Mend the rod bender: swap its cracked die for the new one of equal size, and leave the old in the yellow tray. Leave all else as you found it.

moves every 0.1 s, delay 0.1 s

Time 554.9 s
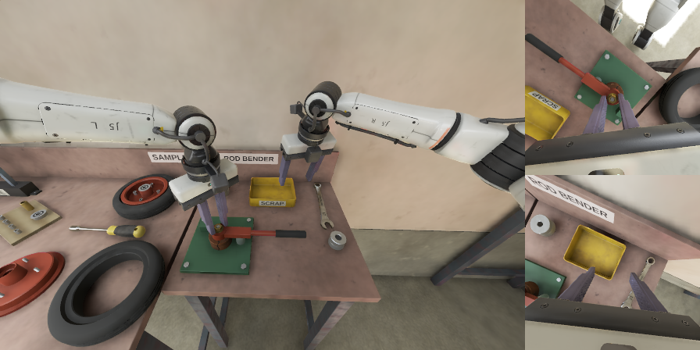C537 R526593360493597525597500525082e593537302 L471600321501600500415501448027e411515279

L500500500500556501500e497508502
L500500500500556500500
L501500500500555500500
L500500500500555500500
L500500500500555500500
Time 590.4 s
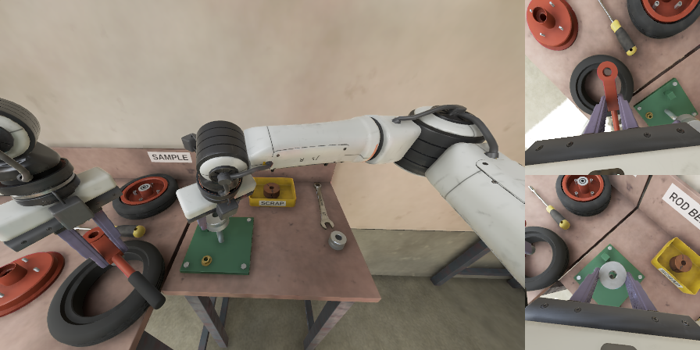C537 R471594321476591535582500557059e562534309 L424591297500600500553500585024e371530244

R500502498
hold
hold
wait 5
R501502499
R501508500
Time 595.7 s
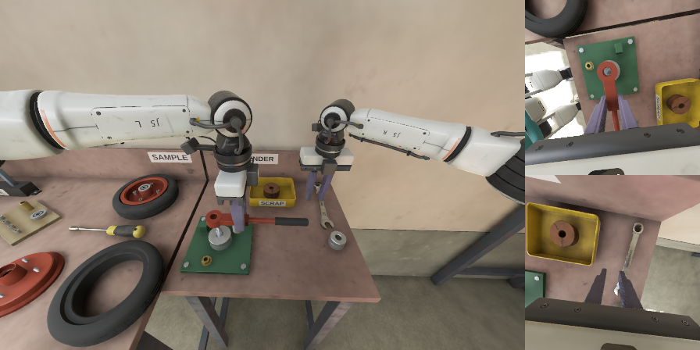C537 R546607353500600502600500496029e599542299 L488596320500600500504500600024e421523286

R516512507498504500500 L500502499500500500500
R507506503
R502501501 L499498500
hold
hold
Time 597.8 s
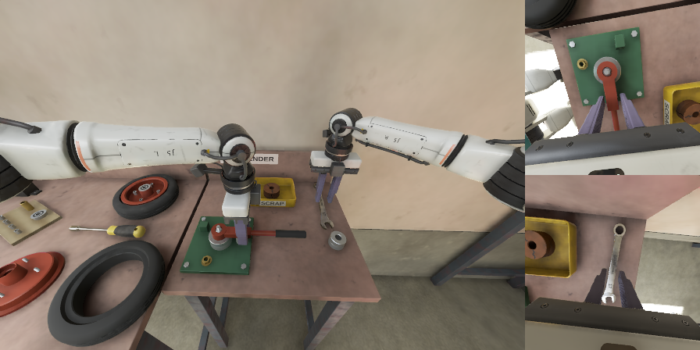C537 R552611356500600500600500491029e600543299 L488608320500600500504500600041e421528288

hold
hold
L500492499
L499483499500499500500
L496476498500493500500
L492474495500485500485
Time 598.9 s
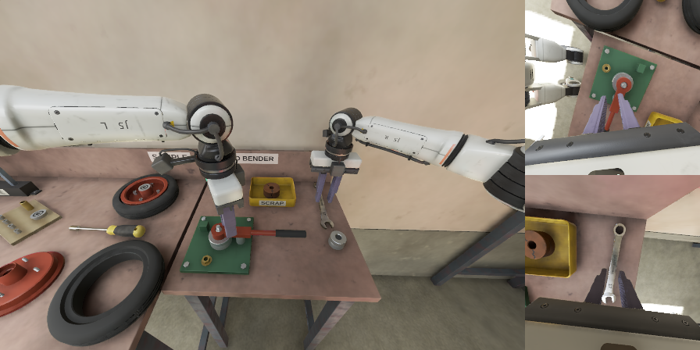C537 R552611356500600500600500491029e600543299 L477595314500600500440500580026e411518281

L480507488500464500500
L480511488500465500500
L481514488500465500500e485497490
L483517489499468500500e488498492
L485519490499472500500
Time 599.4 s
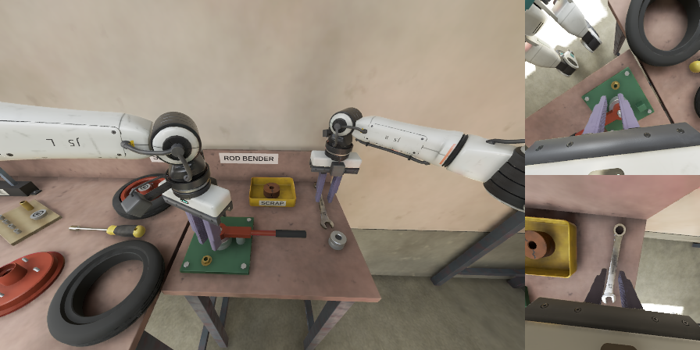C537 R552611356500600500600500491029e600543299 L467602307500600500404500528026e402517275

L490519494500481500500
L495516497500491500500
L498511498
L499505500500499500500
hold
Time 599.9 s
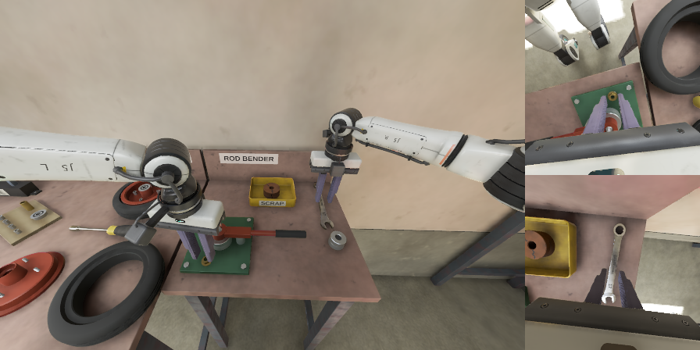C537 R552611356500600500600500491029e600543299 L465608306501600500401501515026e399519275

hold
L500500500
hold
L501501500
L501505501
L500510501
L500512500
L500510500
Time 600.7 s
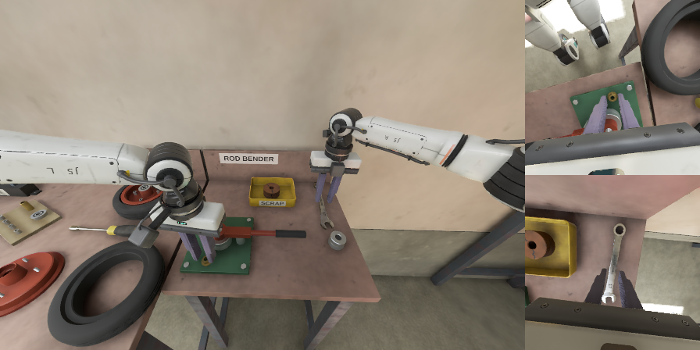C537 R552611356500600500600500491029e600543299 L465611306500600500401500515026e400521276

L501506500
hold
hold
L500500500500500500473
hold
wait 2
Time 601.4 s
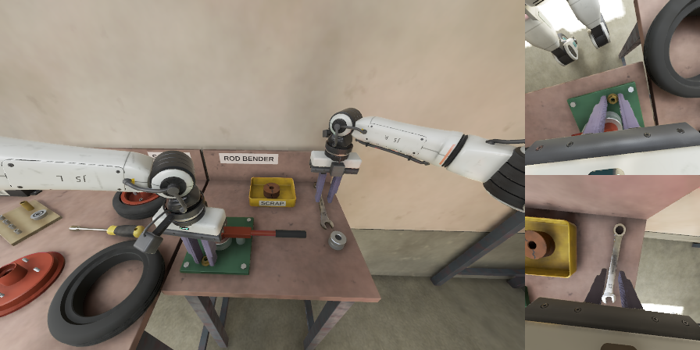C537 R552611356500600500600500491029e600543299 L465614306500600500401500515026e400522276

hold
hold
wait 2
L500490501500499500500
L500480502500496500500
L501473504500486500500
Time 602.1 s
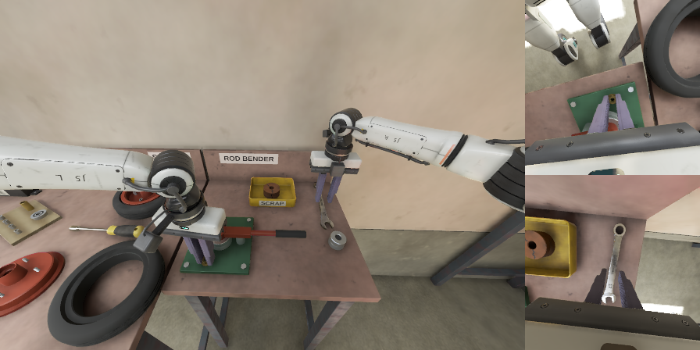C537 R552611356500600500600500491029e600543299 L465611306501600500401501514016e400520275

L503471507500475501500
L505474509500468501500
L505480510500464500500e510484499
L504486511500462500500e511485499
L504490511500462500500
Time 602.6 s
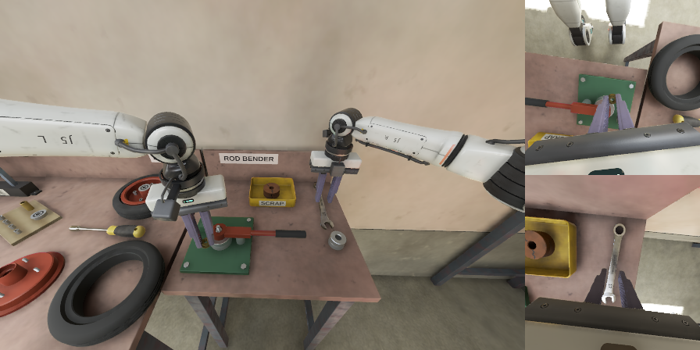C537 R552611356500600500600500491029e600543299 L467598311500600500408500461016e404512274

L505492511500462500500
L505494511501462500500
L505496511501462500500
L505498511500462500500
L504501511500462500500
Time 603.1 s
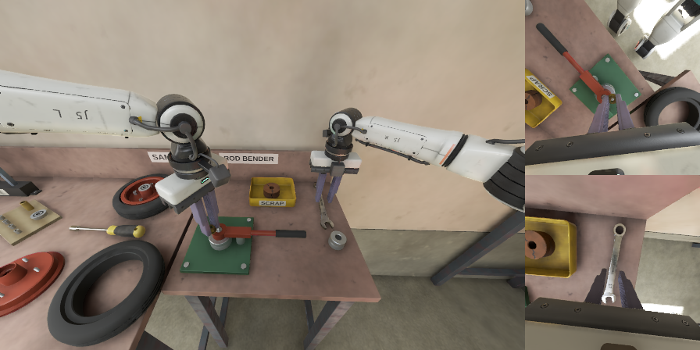C537 R552611356500600500600500491029e600543299 L470594317500600500464500407016e410508275

L504503510500465500500
L504505507500474500500
L503506505501483500500
L501505502501492500500
L500503501500498500500
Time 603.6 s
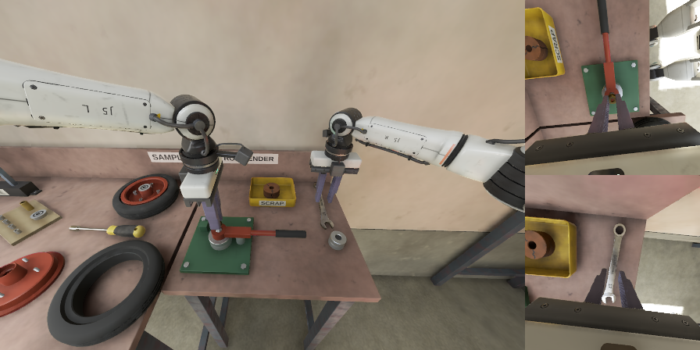C537 R552611356500600500600500491029e600543299 L471596321500600500505500400016e414507277

hold
hold
hold
L500501499
L500503499
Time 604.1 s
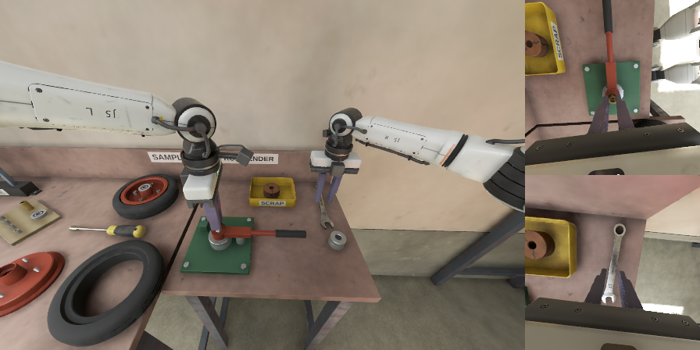C537 R552611356500600500600500491029e600543299 L471597321500600500506500400016e415507277

L500505500
L500505500
L500505500
L500505500
hold
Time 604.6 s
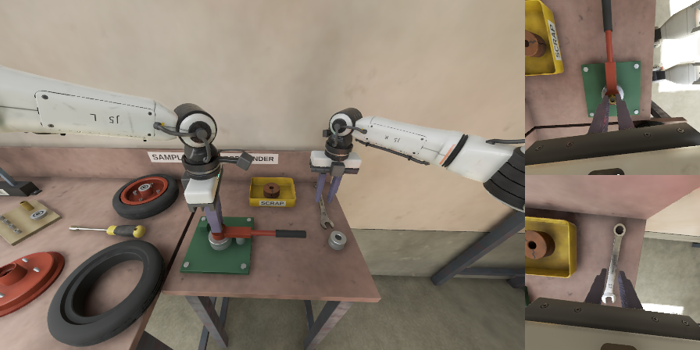C537 R552611356500600500600500491029e600543299 L471600321500600500506500400016e415508278

L499501500
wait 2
L499501500500523500500e499503501
L499501500500546500500
L499501500500554500500
L499501500500555500500
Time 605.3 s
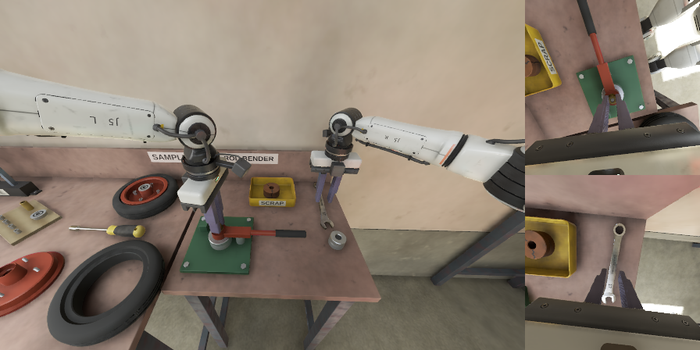C537 R552611356500600500600500491029e600543299 L471600321500600500463500407016e413511278

L499501500500556500500
L500501500500556501500
L500501500500555501500
L500501500500555500500e497508502
L499501500500555500500
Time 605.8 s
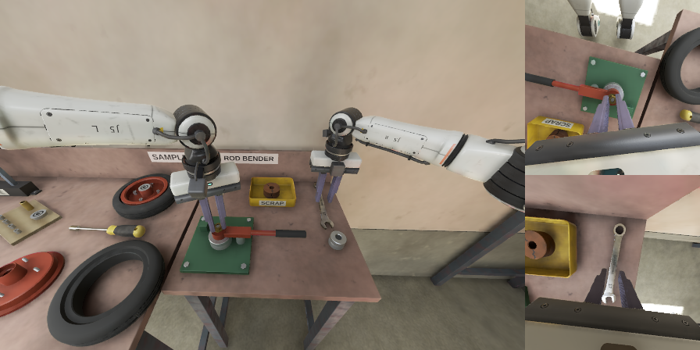C537 R552611356500600500600500491029e600543299 L471600321500600500401500485016e410517280

L499501500500556500500
L500501500500556500500
L500501500500555501500
L500501500500555500500
L500501500500556500500e498506501
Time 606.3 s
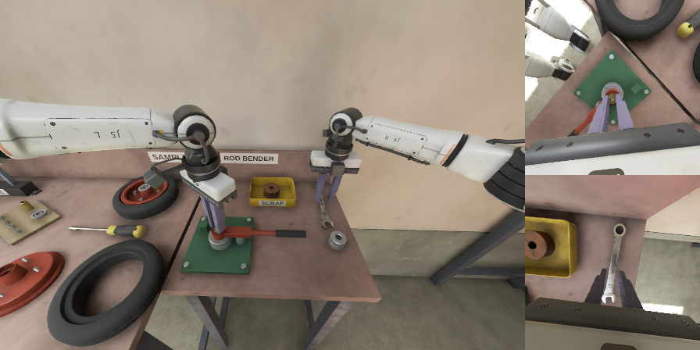C537 R552611356500600500600500491029e600543299 L471600321500600500437500578016e408523281

L500501500500556500500
L500501500500555500500
L500501500500555500500
L500501500500555500500
L500501500500556500500e499504501
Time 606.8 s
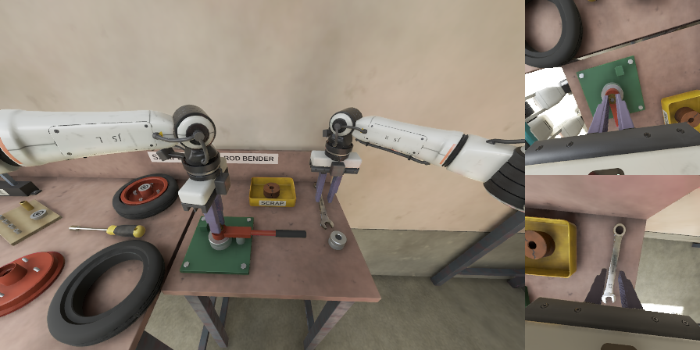C537 R552611356500600500600500491029e600543299 L471600321500600500536500593016e407527282

L500501500500556500500
L500501500500555500500
L500501500500555500500
L500501500500556500500
L500501500500556500500
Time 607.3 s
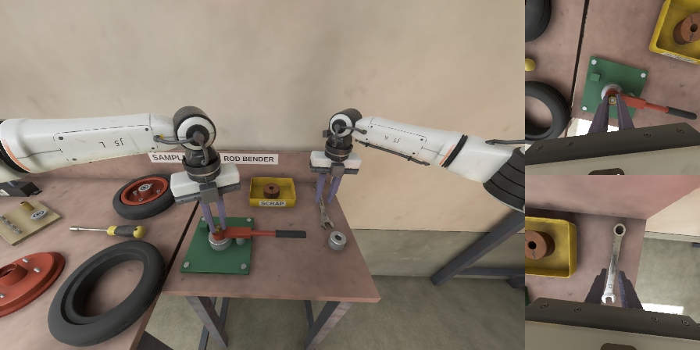C537 R552611356500600500600500491029e600543299 L471600321500600500599500516016e407530283

L500501500500555500500e501503501
L500501500500552500500
L500501500500537500500
L500501500500520500511
L500501500500508500500
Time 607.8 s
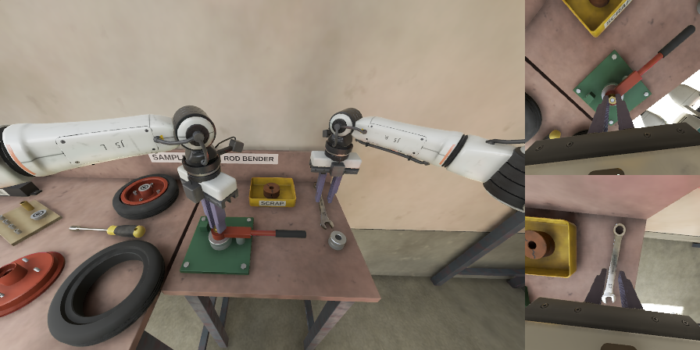C537 R552611356500600500600500491029e600543299 L471600321500600500575500434016e407532283

hold
L500501500500500500500
hold
hold
hold
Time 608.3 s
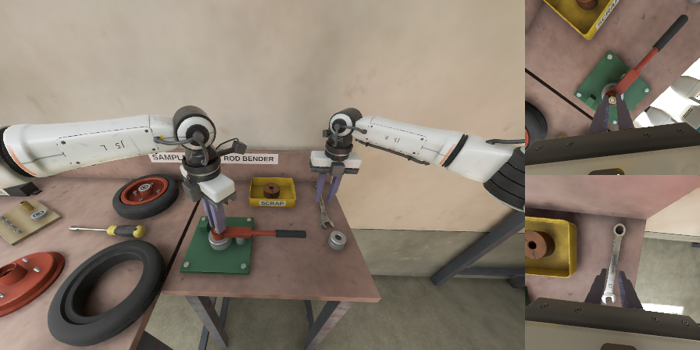C537 R552611356500600500600500491029e600543299 L471600321500600500574500433027e407532283

hold
L500499500500496500500
L500500500500477500500
L500500500500456500500
L500500500500446500500e501493499
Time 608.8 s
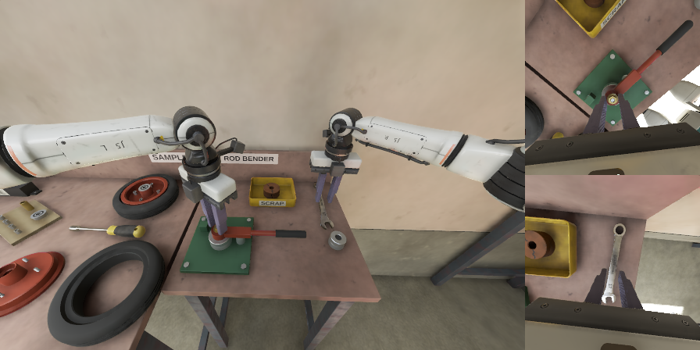C537 R552611356500600500600500491029e600543299 L471601321500600500588500452027e407531283

L500500500500445500500
L500500500500445500500
L500500500500445500500
L500500500500444500500
L500500500500444500500e501493499
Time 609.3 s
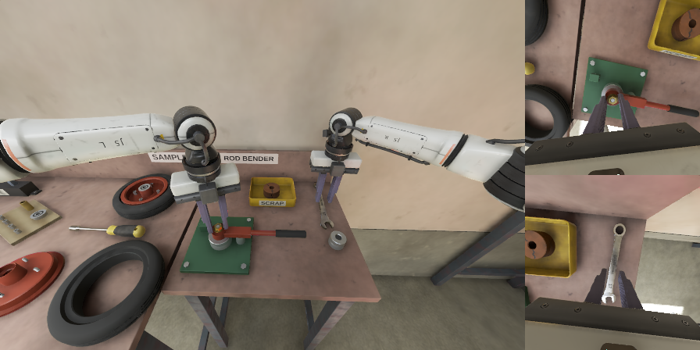C537 R552611356500600500600500491029e600543299 L471600321500600500586500551027e407528282

L500500500500445500500
L500500500501445500500
L500500500501445500500e501491498
L500500500500445500500
L500499501500444500500
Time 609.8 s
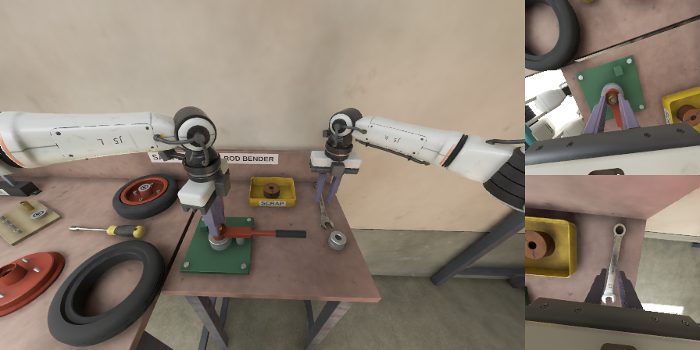C537 R552611356500600500600500491029e600543299 L471601321500600500499500600027e408524282

L500500500500446500500
L500500500500456500500
L500500500500467500500
L500500500501482500500
L500500500501494500500
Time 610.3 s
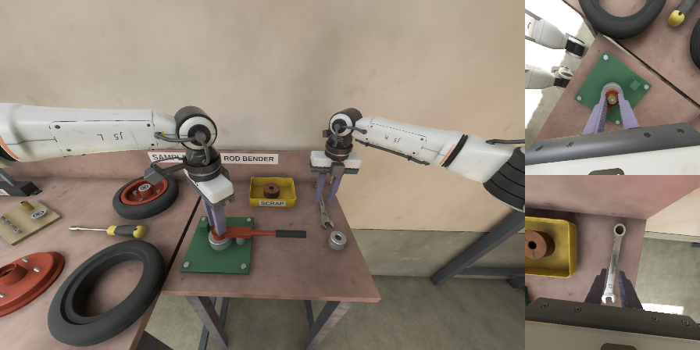C537 R552611356500600500600500491029e600543299 L471600321500600500427500568027e409522281

hold
L500500500500500500473
hold
hold
hold
hold
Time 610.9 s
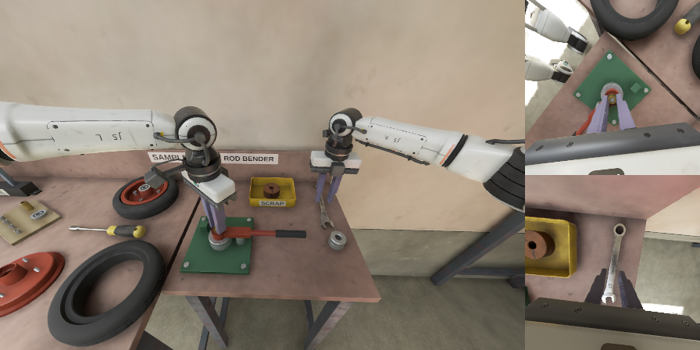C537 R552611356500600500600500491029e600543299 L471600321500600500426500567016e409522281

hold
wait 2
L500500500500524500500e500500500
L500500500499547500500
L500500500499555500500
L500500500500555500500
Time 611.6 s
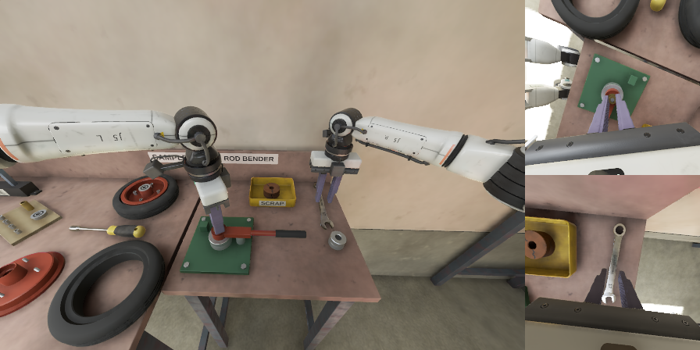C537 R552611356500600500600500491029e600543299 L471600321500600500472500596016e408524282

L499500500500555500500
L499500500499555500500e499505501
L500500500499555500500
L500500500500555501500
L500500500500556501500
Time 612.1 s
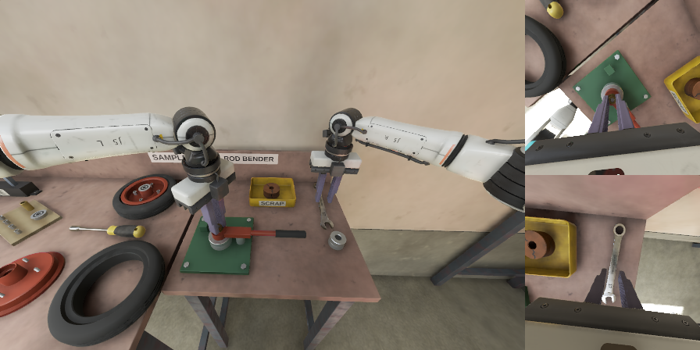C537 R552611356500600500600500491029e600543299 L471601321500600500568500573016e407528282

L500500500499556501500
L500500501500555501500
L500500501500555501500e501503501
L500500501500556501500
L500500501500555501500
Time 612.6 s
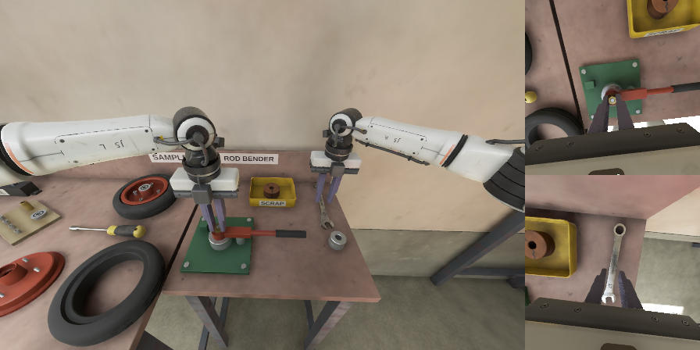C537 R552611356500600500600500491029e600543299 L471600321500600500595499468016e407531283

R500500500 L500500501500550501500
L500500501500542501511
L500500501500525500500
L500500501501509500500
hold
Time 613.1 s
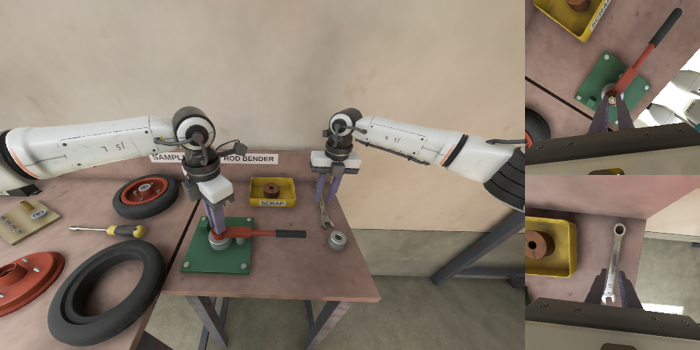C537 R552611356500600500600500491029e600543299 L471601321501600500567499426022e406533283

L500500500500500501500
hold
L500500500500496500500e501496500
L500500500500477500500e500494499
L500500499500456500500
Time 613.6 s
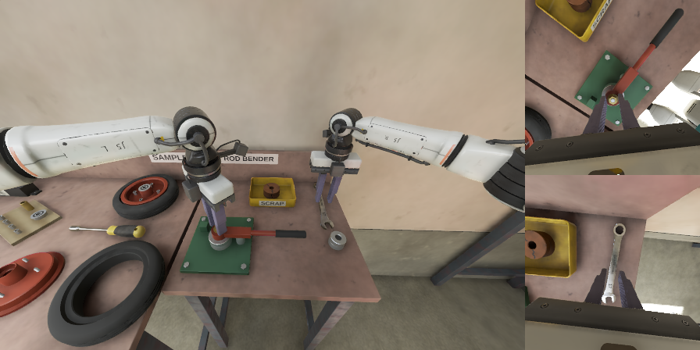C537 R552611356500600500600500491029e600543299 L471601321500600500577500436027e407532283

L500500499500446500500
L500500500500445500500
L500500500500445500500
L500500500500445500500e501493499
L500500500500444500500
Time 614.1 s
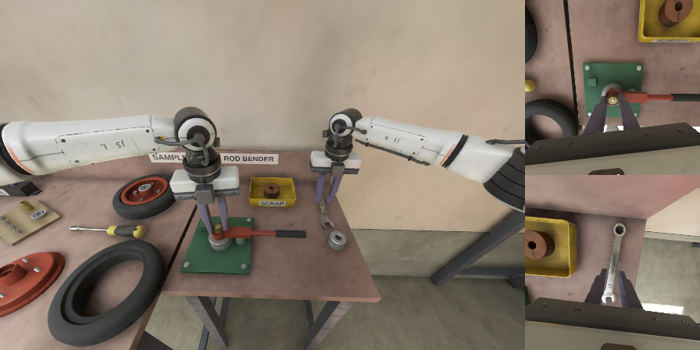C537 R552611356500600500600500491029e600543299 L471601321500600500595500533027e407529282

L500500500500444500500
L500500500500445500500
L500500500501445500500e501491498
L500500500501445500500
L500500500500445499500
